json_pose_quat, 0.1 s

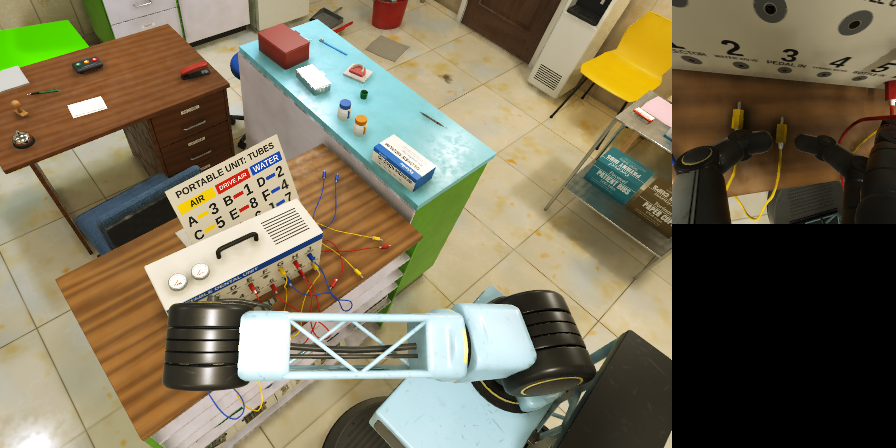R 626 205 30, 37 -19 -91, -19 -97 13, 25, tips 0 -26 158, 30 123 158, 0 23 160, -30 125 157. Base. Camera 147 449 1303, 36 -47 -80, -70 -71 9
{"arm": {"position": [0.626, 0.205, 0.030], "rotation": [0.082, 0.974, -0.079, 0.196], "gripper": 0.025, "thumb": [0.000, -0.026, 0.158], "index": [0.030, 0.123, 0.158], "middle": [0.000, 0.023, 0.160], "ring": [-0.030, 0.125, 0.157]}, "base": [0.000, 0.000, 0.000]}

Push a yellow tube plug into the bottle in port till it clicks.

{"arm": {"position": [0.622, 0.207, 0.036], "rotation": [0.093, 0.957, -0.072, 0.264], "gripper": 0.024, "index": [0.030, 0.125, 0.157], "middle": [0.000, 0.022, 0.160], "ring": [-0.030, 0.126, 0.156]}, "base": [0.000, 0.000, -0.001]}
